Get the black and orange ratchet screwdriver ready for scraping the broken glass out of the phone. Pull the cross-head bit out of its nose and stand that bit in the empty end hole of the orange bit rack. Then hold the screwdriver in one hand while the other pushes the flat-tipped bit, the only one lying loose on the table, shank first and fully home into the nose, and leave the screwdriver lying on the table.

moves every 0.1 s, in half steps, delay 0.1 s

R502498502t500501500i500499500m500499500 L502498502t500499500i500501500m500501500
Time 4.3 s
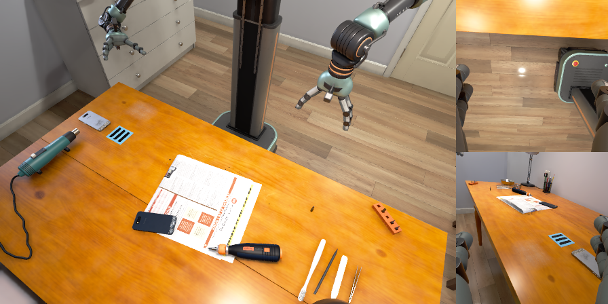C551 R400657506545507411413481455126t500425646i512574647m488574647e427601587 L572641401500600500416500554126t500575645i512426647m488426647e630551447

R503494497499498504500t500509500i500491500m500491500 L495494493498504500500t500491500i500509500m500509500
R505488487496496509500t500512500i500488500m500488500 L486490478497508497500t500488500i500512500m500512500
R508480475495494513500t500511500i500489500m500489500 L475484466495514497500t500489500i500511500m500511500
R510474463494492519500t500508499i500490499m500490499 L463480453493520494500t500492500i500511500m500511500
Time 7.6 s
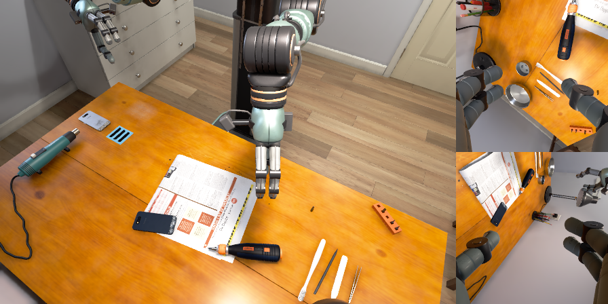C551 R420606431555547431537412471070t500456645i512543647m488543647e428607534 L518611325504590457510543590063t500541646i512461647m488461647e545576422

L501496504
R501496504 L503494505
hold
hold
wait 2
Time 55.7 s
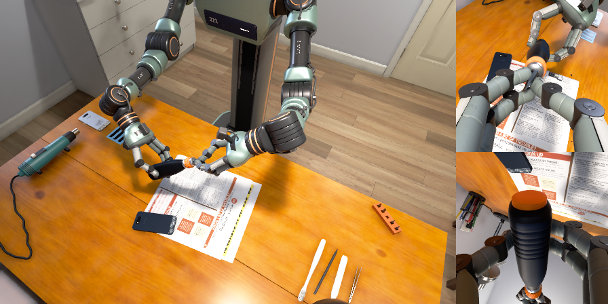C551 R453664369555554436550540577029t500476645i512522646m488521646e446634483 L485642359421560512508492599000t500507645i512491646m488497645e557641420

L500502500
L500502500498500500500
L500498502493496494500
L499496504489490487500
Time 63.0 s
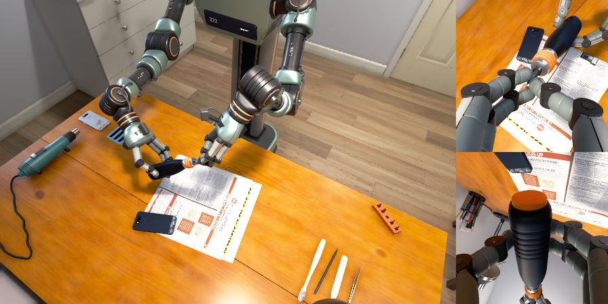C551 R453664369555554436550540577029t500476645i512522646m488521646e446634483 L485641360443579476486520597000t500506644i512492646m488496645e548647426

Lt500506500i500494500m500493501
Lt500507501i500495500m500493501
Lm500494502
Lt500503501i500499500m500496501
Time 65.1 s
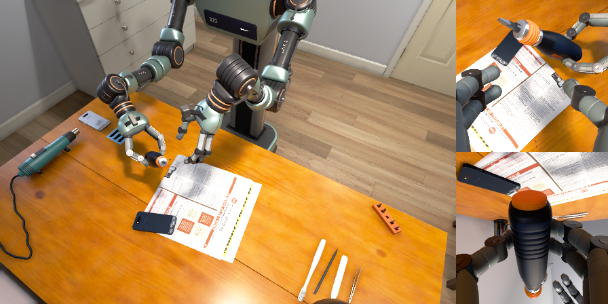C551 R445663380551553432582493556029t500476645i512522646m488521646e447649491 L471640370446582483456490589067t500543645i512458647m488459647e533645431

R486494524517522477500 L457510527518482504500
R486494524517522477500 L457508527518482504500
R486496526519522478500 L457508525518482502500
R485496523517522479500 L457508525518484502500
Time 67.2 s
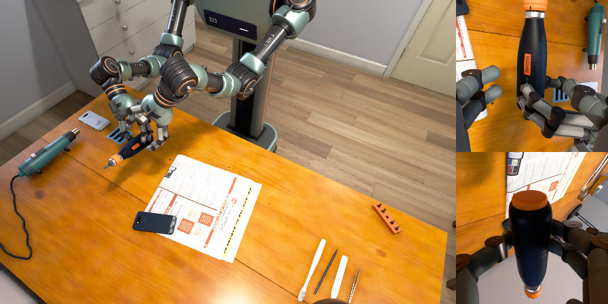C551 R434662395544558432577436496029t500475645i512522646m488521646e445657499 L440648387445583495426454550067t500543645i512458647m488459647e513642443

hold
hold
L493510503498500498500t500499500i500501500m500501500
L484524500497500495500t500491499i500506499m500506499
L475532501495498493500t500497500i500503500m500503500
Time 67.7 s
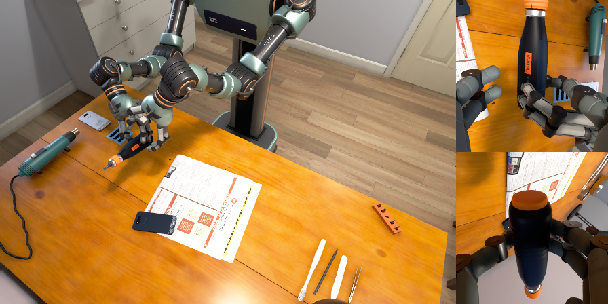C551 R434662394544558432577436496029t500476645i512522646m488521646e445657499 L439650387446584495426455550066t500542645i512459647m488459646e512642444

L475532501496498491500t500493500i500506500m500506500
L477528501495498493500t500501500i500501500m500501500
L484522500497498495500t500501500i500501500
L493510503m500499500
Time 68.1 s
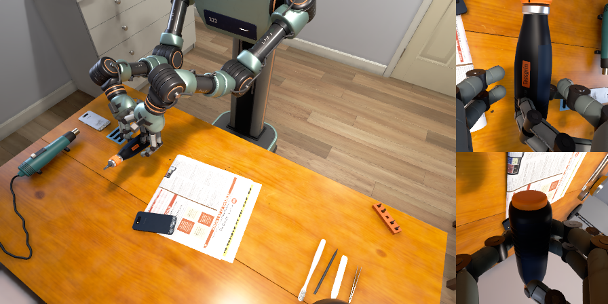C551 R434662394544558432577436496029t500475645i512522646m488521646e445657499 L434657386451587492423461550056t500537645i512463647m488464646e509641446

hold
L502498502
Lt500496500i500504500m500504500
Lt500495500i500505500m500505500
Li500505500
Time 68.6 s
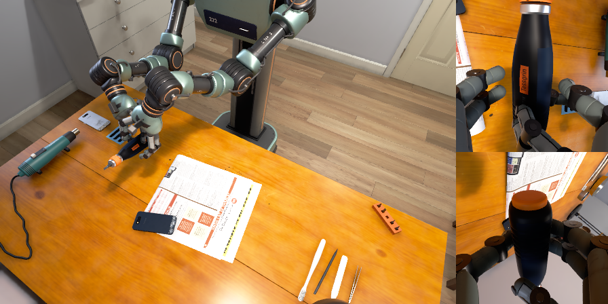C551 R434662394544558432577436496029t500476645i512522646m488521646e445657499 L433658386451587491422461550054t500536645i512465647m488465646e509641446

Lt500495500i500505500m500505500
Lt500496500i500505500m500505500
Lt500496500i500505500
Lt500496500i500505500m500504500
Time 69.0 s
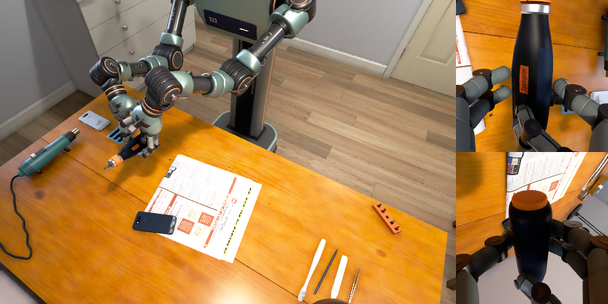C551 R434662394544558432577436496029t500475645i512522646m488521646e445657499 L433658386451587491422461550043t500531645i512471647m488470646e509641446

Lt500496500i500501500m500504500
Lt500496499i500504499
Lt500484495i500513496m500512497
Lt500474490i500522493m500520494
Lt500471488i500523492m500522492
Lt500471488i500524492m500523492
hold
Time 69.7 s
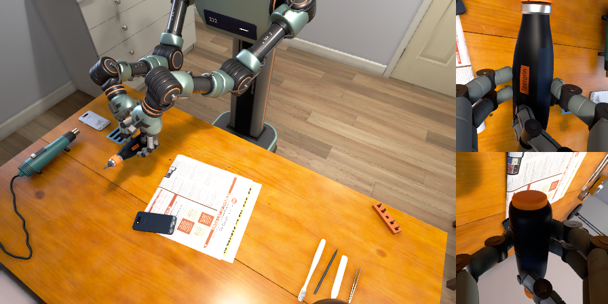C551 R434662394544558432577436496031t500474645i512522647m488522646e445657499 L433658386451587491422461550037t500527644i512473646m488473646e509641446

hold
Rt500515495i500489497m500488496
Rt500501500i500499500m500499500
Rt500499500i500501500m500501500
Rt500498500i500503500m500503500
Rt500497500i500504500m500504500
Rt500496500i500506500m500506500
Rt500496500
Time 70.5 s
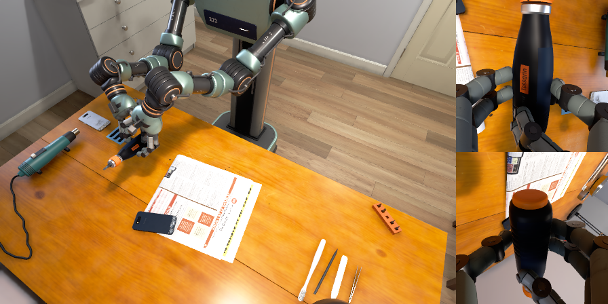C551 R434662394544558431577436496039t500471645i512527647m488526647e445657499 L433658386451587491422461550037t500527644i512473646m488473646e509641446

Rt500499500i500503500
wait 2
R498494508t500492500i500508500m500508500
R492486517
R485474529m500507500
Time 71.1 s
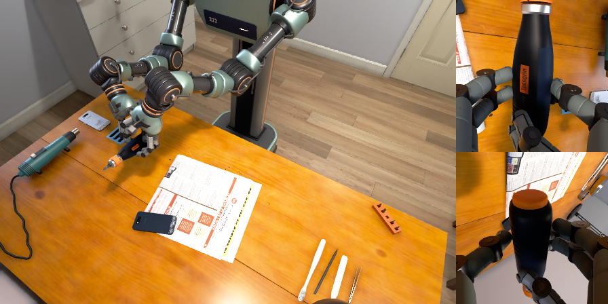C551 R434662395544558432577436496050t500466645i512533647m488533647e444658500 L433658386451587491422461550037t500527644i512473646m488473646e509641446

R479466538
R473458545
R470450551
R473448547 L509498496497502497500
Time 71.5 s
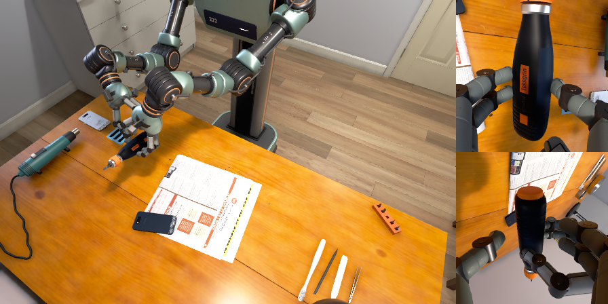C551 R428654404544558431577437496058t500462645i512537647m488537647e438659504 L433658386451587491422461550037t500527644i512473646m488473646e509641446

R477450540 L522500484495506495500
R483460529 L539502472492514490500
R489472520 L554506461489518485500
R495482513 L568508452487522483500
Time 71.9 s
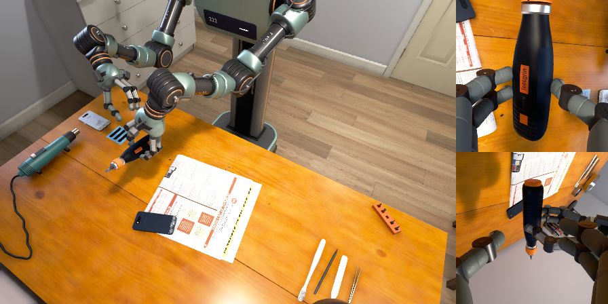C551 R423645411544558431577437496059t500462645i512537647m488537647e432658506 L439659382456589491424468557037t500527644i512473646m488473646e512640442

L576508445486526482500
R502496502 L579510442486528480500
L576510443484526480500
L579510442484526478500
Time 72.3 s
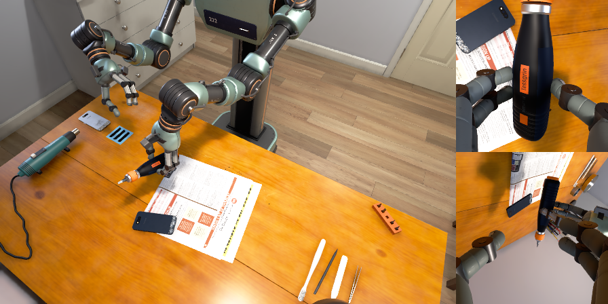C551 R423643412544558432577436496059t500462645i512537647m488537647e431657506 L455662369467594489434485573037t500527644i512473646m488473646e519638435

L576510443484526478500
L576510445484526480500
L576510445484526480500
L576508443484526480500
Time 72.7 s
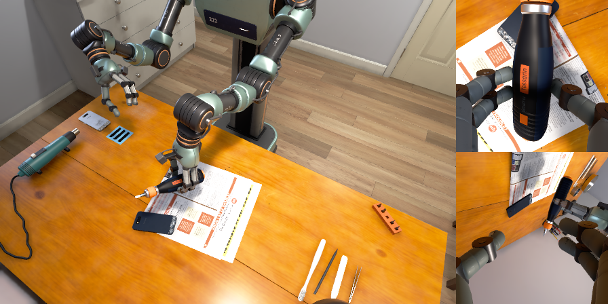C551 R423643412544558432577436496059t500462645i512537647m488537647e431657506 L472665356479596483449504586037t500527644i512473646m488473646e525636429

L576510443484526480500
L578510444484526480500
L576510445484526480500
L576510445486526480500
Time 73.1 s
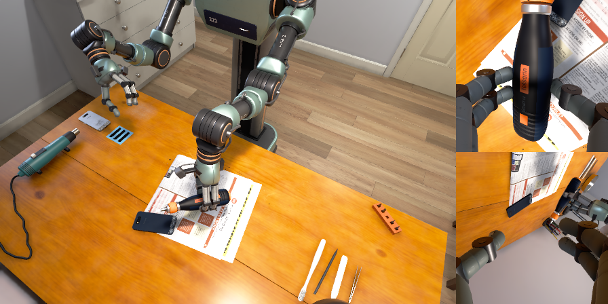C551 R423643412544558432577436496059t500462645i512537647m488537647e431657506 L489668343489596475469521593037t500527644i512474646m488473646e532635424

L576510445486526480500
L576510445484528480500
L578510446482528478500
L573516451484524480500
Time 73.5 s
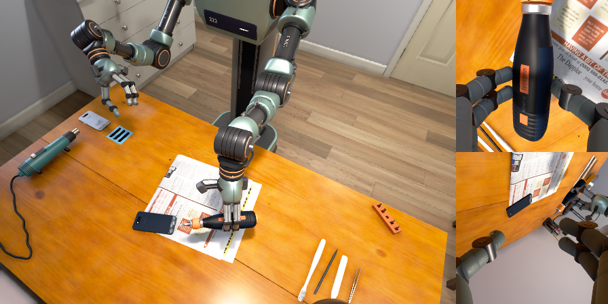C551 R423643412544558432577436496059t500462645i512537647m488537647e431657506 L505671330498594466493534594037t500527644i512474646m488473646e539634421

L563526457487522483500
L548540468490516488500
L526556485493508494500
L507560497
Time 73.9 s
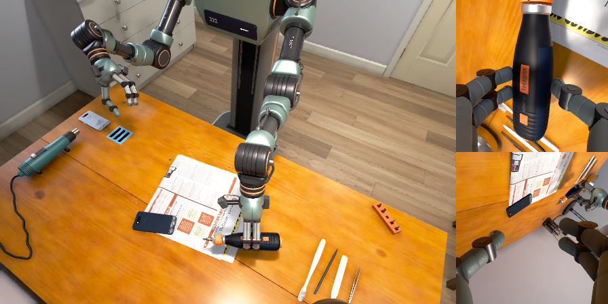C551 R423643412544558432577436496059t500462645i512537647m488537647e431657506 L518679320503591458510542590037t500527644i512474646m488473646e544635420

L500546502
L499532504500500500500
L501520506
L501510504
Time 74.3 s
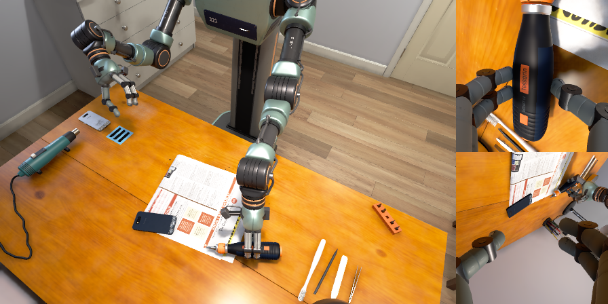C551 R423643412544558432577436496059t500462645i512537647m488537647e431657506 L518689320503590457511542590037t500527644i512474646m488473646e543635420

hold
hold
hold
hold
hold
